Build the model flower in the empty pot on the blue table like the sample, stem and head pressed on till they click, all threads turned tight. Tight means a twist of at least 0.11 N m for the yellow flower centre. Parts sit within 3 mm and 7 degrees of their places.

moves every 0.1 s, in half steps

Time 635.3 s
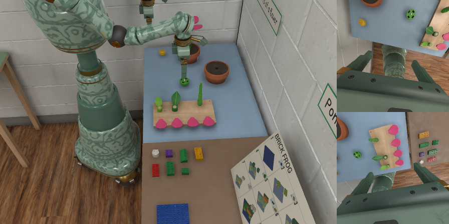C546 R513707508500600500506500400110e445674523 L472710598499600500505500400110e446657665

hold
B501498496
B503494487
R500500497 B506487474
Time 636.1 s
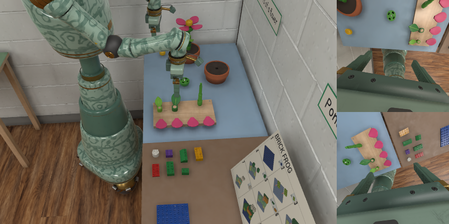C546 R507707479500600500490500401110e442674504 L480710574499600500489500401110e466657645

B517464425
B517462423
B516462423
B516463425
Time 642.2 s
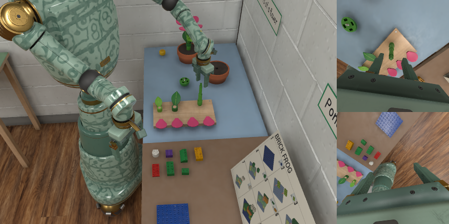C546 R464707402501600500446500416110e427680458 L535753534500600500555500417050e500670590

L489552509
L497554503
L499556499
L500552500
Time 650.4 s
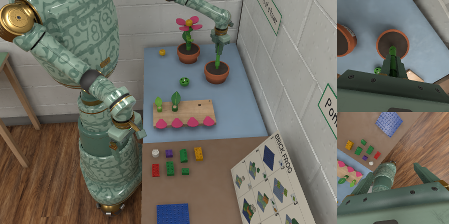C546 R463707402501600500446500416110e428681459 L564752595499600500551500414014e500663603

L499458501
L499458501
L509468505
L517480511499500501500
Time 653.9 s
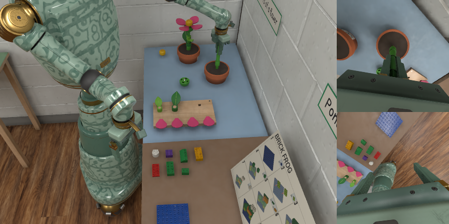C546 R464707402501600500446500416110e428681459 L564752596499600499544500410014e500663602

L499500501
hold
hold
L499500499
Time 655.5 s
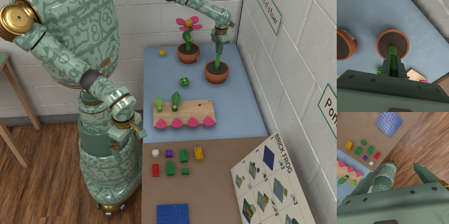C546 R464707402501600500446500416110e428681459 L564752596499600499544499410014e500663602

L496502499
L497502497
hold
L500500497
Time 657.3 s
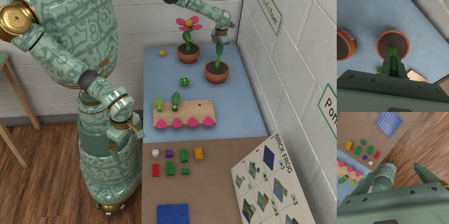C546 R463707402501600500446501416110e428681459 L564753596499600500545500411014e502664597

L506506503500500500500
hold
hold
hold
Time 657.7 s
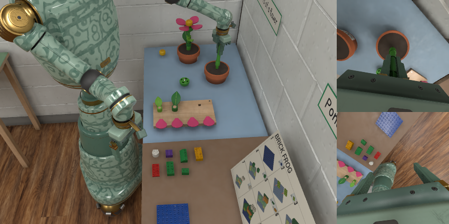C546 R464707402501600500446500416110e428681459 L565753596497600499545500411014e502664597

hold
L501504501
R501500501 L501502501
hold
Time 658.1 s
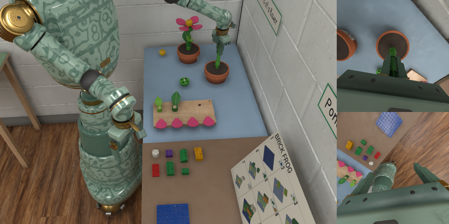C546 R464707402501600500446500416110e428681459 L565753596498600499545500411014e502664598

L500500500500498497500
L500500500501492496500
L499500499503486494500
L499502499501488496500
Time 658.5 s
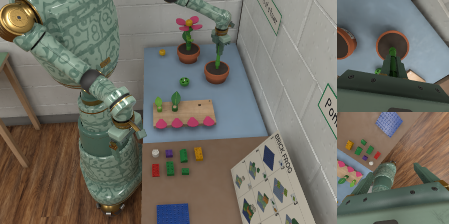C546 R464707402501600500446500416110e428681459 L564753596500600500550500413014e501664601

L500504500501494499500
L501506501501496499500
L501506501501496499500
L501508501500500497500
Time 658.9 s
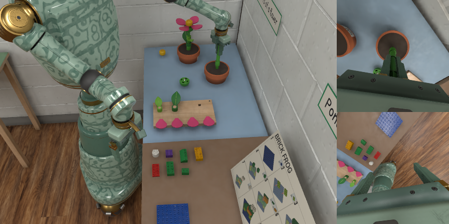C546 R463707402501600500446500416110e428681459 L564753596500600501553501415014e500664601

L501510501500506497500
L501512501
L501514501501504499500
hold
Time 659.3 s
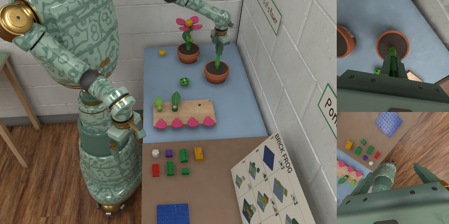C546 R463707402501600500446500416110e428681459 L564753596500600500551500414014e501664601

hold
L501508501501498499500
L501504501501494499500
L501502501501494499500
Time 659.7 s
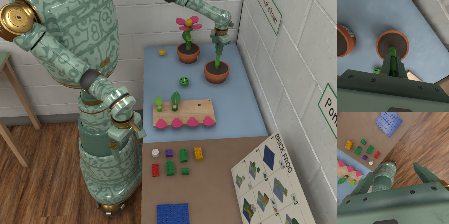C546 R463707402501600500446500416110e428681459 L564753596500600501552500415014e501664601

L501504501500492497500
L501504501500492497500
L501504501501494499500
hold
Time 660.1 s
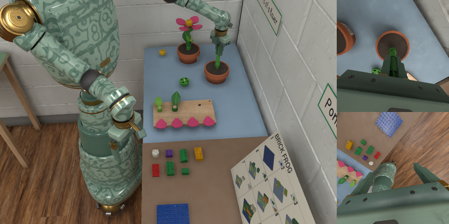C546 R463707402501600500446500416110e428681459 L564754596500600501557500418014e500665600

hold
hold
hold
L501510501
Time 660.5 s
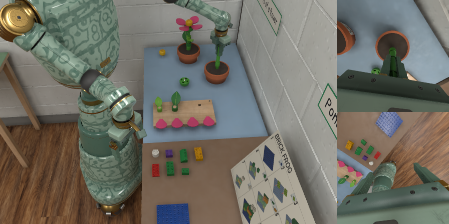C546 R464707402501600500446500416110e428681459 L564754596500600501557500418014e501665600

L501522501
L501528501
L501528501
L501524501
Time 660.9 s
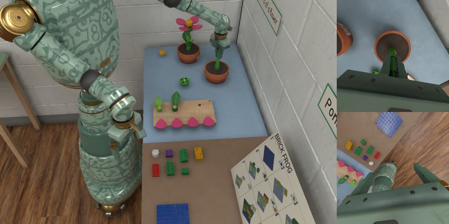C546 R463707402501600500446500416110e428681459 L564759596500600501557501418014e502667594

L501522501
L501524501e514502442
L501524501e514500445
Le506502465
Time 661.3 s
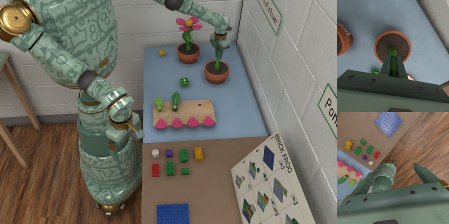C546 R462707402501600500446501416110e428681459 L564759596501600501557501418014e505666584

hold
L499526501
hold
L500524503
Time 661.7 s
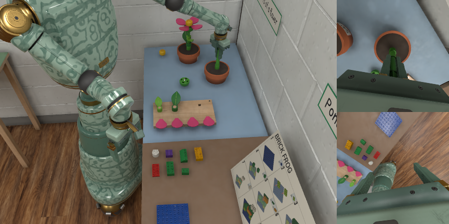C546 R462707402501600500446501416110e428681459 L564759596501600501557501418014e506666582

L503520503e482514541
L501512501e473516574
L499506501e473510568
L499498501e484504537
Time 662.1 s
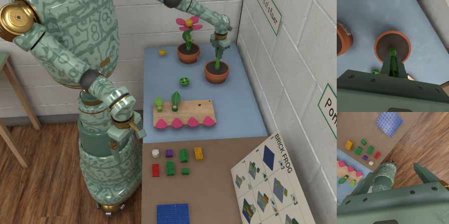C546 R463707402501600500446500416110e428681459 L564759596500600501557501418014e502667593

Le493500516
hold
hold
L501496501
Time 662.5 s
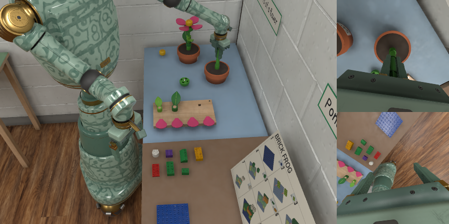C546 R463707402501600500446500416110e428681459 L564759596501600501557501418014e501667595

hold
L501496501500500500531
hold
hold
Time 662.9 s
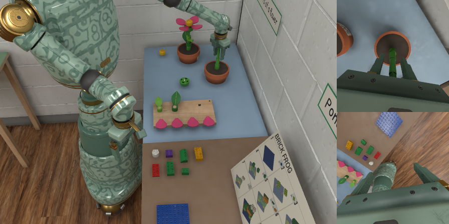C546 R464707402501600500446500416110e428681459 L564758596501600501557501418045e501667595

L499500499
hold
hold
hold
L499466501
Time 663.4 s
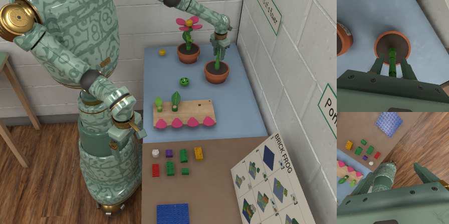C546 R464707402501600500446500416110e428681459 L564758596501600501557501418045e501667595

L499432501
L497414503
L497420500
L499448499
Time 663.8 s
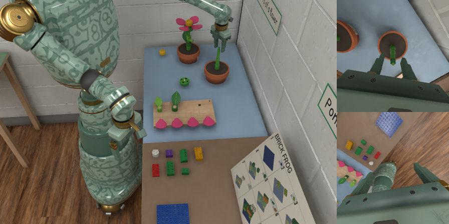C546 R463707402501600500446500416110e428681459 L564743596501600502557501418045e499660609

L499480499
hold
hold
L500498500
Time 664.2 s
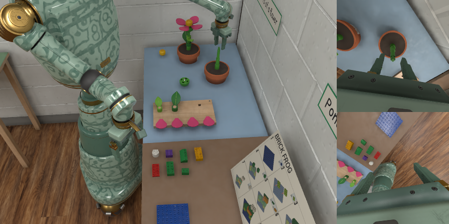C546 R464707402501600500446500416110e428681459 L564741596501600501557501418045e498658610

R500502500
R500508500e501508501 L500498500e500504506
R500516500e504514504 Le497506511
R499522501e507520507 L499498501e499510516
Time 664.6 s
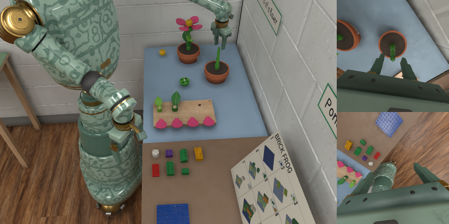C546 R464710402501600500446500416110e428682459 L564741596501600501557501418045e498659611

R500524500e507524504 Le499510516
R499530499e507528504 Le498512517
R499534499e507532504 Le499514518
R499540501e506538503 Le499516518
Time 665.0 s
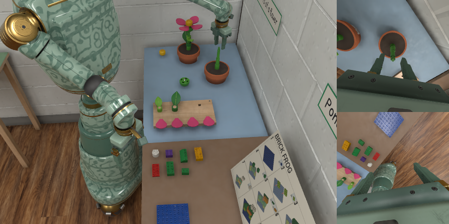C546 R464717402501600500446500416110e429688460 L564741596501600501557501418045e498662615

R499544501501500501500e504544501 Le499518518
R500550500e504546498 Le499518518
R501552499501500501500e504548498 Le499518518
R500554500501500501500e503548500 L500498500497500500500e499518516
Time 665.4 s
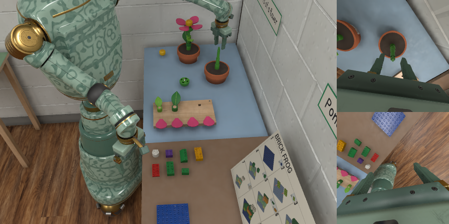C546 R464727402500600501446501416110e430698460 L564741596501600501557500418045e498666618

R500552500500500503500e501548499 Le500516514
R499550501500500503500e503546500 Le500516511
R497548500501500501500e504544498 Le500516511
R499544499501500501500e504540498 Le500516508
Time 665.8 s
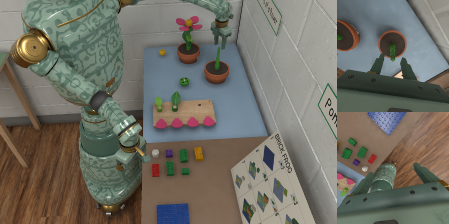C546 R464738402498600502446500416110e430708460 L564741596501600501557500418045e498669621

R500540500501500501500e503534497 Le502514507
R500534500501500501500e501530499 L497500500e500512506
R499528501501500501500e501524499 Le502510504
R499520499e501518499
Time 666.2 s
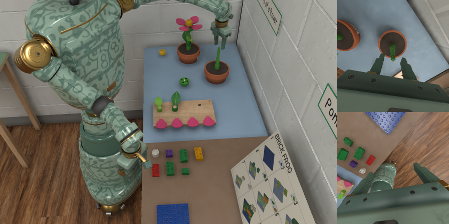C546 R464745402497600503446501416110e431714460 L564741596501600500557500418045e498671623

R500512500e501512499 L500500500
Re499506499
hold
hold
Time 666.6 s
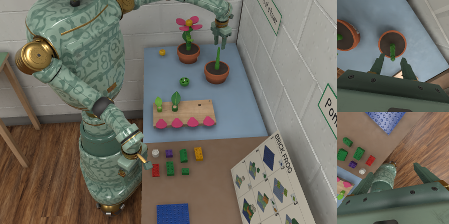C546 R464746402497600503446501416110e431716460 L564741596501600500557500418045e498672623

hold
hold
L480492481499520504500
L458486457497542509503
L436496431496564513500
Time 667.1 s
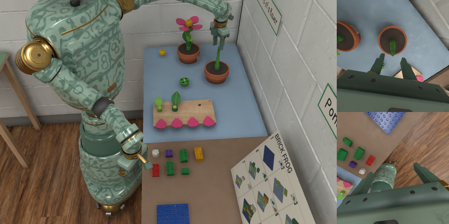C546 R464746402497600503446501416110e431716460 L560739592498600499545500411048e498671624

L422514417496578518500
L413530411498582520500
L413536411500582520500
L415540413503580520500
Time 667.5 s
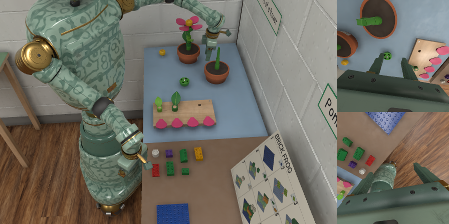C546 R464746402497600503446501416110e431716459 L543744574485599503489501401048e499676621

L418542415506580520503
L420544418507578518500
L420546418509578517500
L423548421512576514500
